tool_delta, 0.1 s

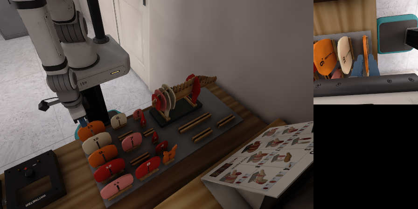R -283 583 419, 0 100 0, -54 0 84, 12. Base. Camera 1495, 2 74 67, 100 -3 0

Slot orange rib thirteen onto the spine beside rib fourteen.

R500500512500500500512 B500500500
